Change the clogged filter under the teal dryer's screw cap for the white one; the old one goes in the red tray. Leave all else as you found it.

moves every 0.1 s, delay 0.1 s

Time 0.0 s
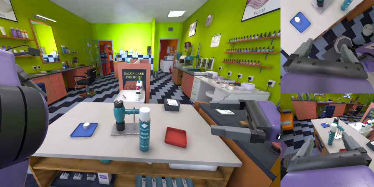C520 R554545320417524550544473586094e625553215 L414541336534591524563497423094e458519275 E517521

hold
R500498500 L500498500
R500494500e500494500 L500494500e500494500
R500487500e500487500 L500487500e500487500
R500480500e500479500 L500480500e501479501
R500473499e500474500 L500473499e499474500
R500467499e499471500 L500467499e496471497
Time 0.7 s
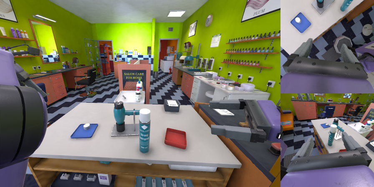C520 R554545320417524550544473586094e625552215 L414540336534591524563497423094e458519275 E517521

R500468500e499471500 L500468500e496471497
R500470500e499472500 L500470500e498472499
R500473500e500473500 L500473500e500473500
R500473500e500473500 L500473500e500473500
R500472500e500473500 L500472500e499473500
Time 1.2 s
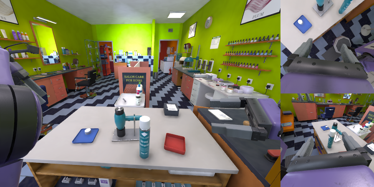C520 R554544320417524550544473586094e625552215 L414539336534591524563497423094e457519274 E517521

R500473500e500473500 L500473500e500473500
R500473500e500473500 L500473500e500473500
R500474500e500473500 L500474500e500473500
R500474500e500473500 L500473500e500473500
R500474500e500473500 L500474500e501473501
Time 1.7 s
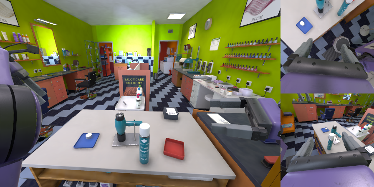C520 R554544320417524550544473586094e625551215 L414539336534591524563497423094e457518274 E517521

R500473500e500473500 L500473500e501473501
R500472500e500473500 L500473500e500473500
R500473500e500474500 L500473500e500473500
R500474500e500474500 L500474500e500473500
R500477500e501475500 L500477500e503474502
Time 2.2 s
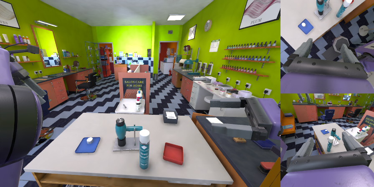C520 R554544320417524550544473586094e625551215 L414539336534591524563497423094e457518274 E517521

R500482500e502479499 L500482500e505478503
hold
R500496500
hold
hold
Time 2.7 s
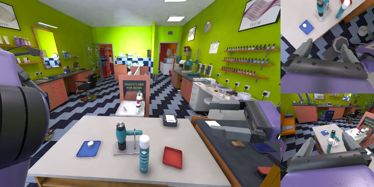C520 R554546320417524550544473586094e625553215 L414541336534591524563497423094e458519275 E517521

hold
hold
hold
B500500501
B500500507
B500500516
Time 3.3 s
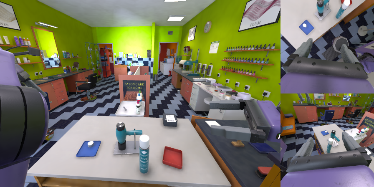C520 R554545320417524550544473586094e625553215 L414541336534591524563497423094e458519275 E517521

B500500527
L498500499 B500500537
R497499500 L497500499 B500500547
B500500555
R498500500 B500500562
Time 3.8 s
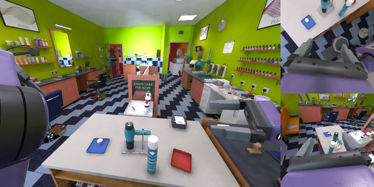C520 R554545320417524550544473586094e625553218 L414541336534591524563497423094e456519274 E517521

B500500569
B500500575
L499500499 B500500580
R499499500 B500500584
B500500587
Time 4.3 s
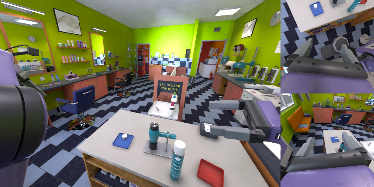C520 R553545320416524550544473586094e625552219 L413541336534591524563497423094e456519273 E517521

R499499500 B500500588
B500500588
B500500587
B500500585
B500500582
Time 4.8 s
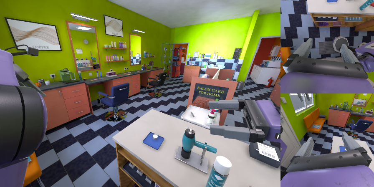C520 R553545320416524550544473586094e625552215 L413541335534591524563497423094e458519275 E517521

B500500578
B500500572
B500500565
L501499500 B500500557
R501500499 B500500549
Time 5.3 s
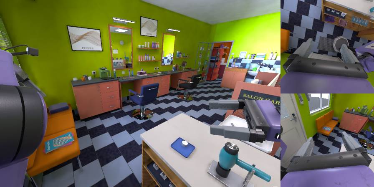C520 R553545320417524550544473586094e625552217 L413541335534591524563497423094e457519274 E517521

B500500540
R502500499 L501500500 B500500530
B500500520
B500500510
R502500499 L502500501 B504500503
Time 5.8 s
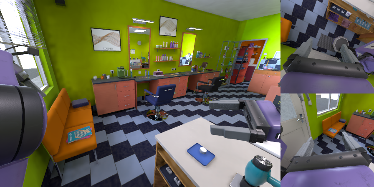C520 R554545320417524550544473586094e625552215 L414541336534591524563497423094e458519275 E517521

B512500500
L502500502 B524500500
B536500500
B547500500
B556500500
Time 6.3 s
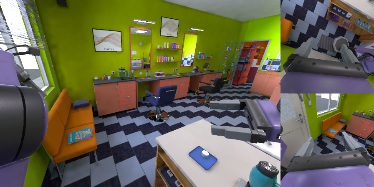C520 R554545320417523550544473586094e626553219 L414540336534591524563497423094e459519279 E517521

B563500501
B568500501
B571500501
B572500500
B571500500
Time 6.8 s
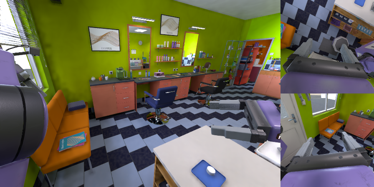C520 R554545320417524550544473586094e626553219 L414540336534591524563497423094e459519279 E517521

B568500501
B562500501
B554500501
B545500500
B535500500
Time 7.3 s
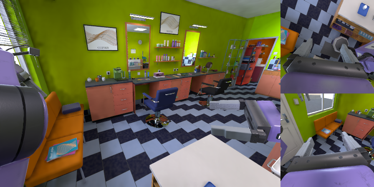C521 R554546319416524550544473586094e625553216 L414541336534591524563496423094e458519276 E517521

B524500500
B512500500
B503500496
B499500487
B499500475
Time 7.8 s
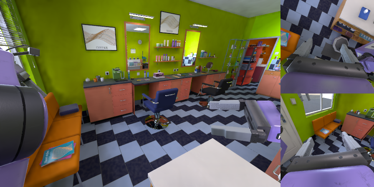C520 R554545319416524550544473586094e625553213 L414541336534591524563496423094e458519274 E517521

L501499499 B500500463
R503501502 B500500452
L504500503 B500500442
R502500500 B500500434
R501499497 L501499498 B500500428
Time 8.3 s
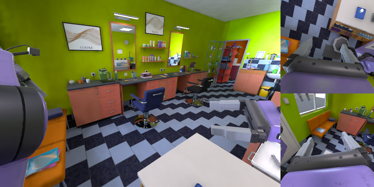C520 R554545319417524550544473586094e625553211 L414541336534591524563497423094e459519275 E517521

B500500422
B500500418
L501500501 B500500415
B500500414
B500500415
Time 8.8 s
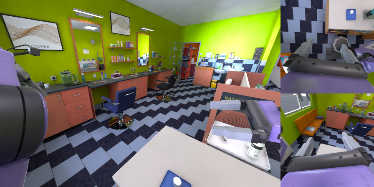C520 R554545319417524550544473586094e625553210 L414541336534591524563497423094e460519276 E517521

B500500417
B500500421
L499500499 B500500427
B500500434
B500500443
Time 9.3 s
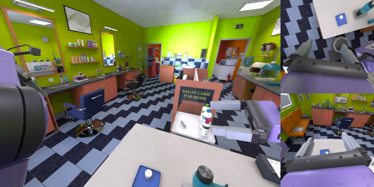C520 R554545319416523550544473586094e625553212 L414540336534591524563497423094e459519276 E517521

B500500452
L498500499 B500500463
B500500474
R498500500 B500500486
R497500501 L497500499
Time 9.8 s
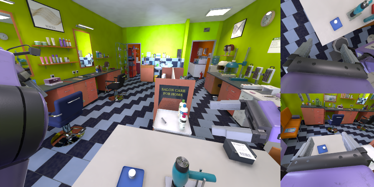C520 R554545319416523550544473586094e625553214 L414540336534591524563497423094e458519275 E517521

hold
L498500500
hold
hold
hold
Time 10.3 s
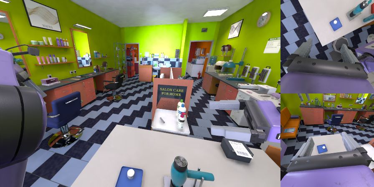C520 R554545320417524550544473586094e625553215 L414540336534591524563497423094e458519275 E517521

E491509
E468533
E436565
E409592
E399602
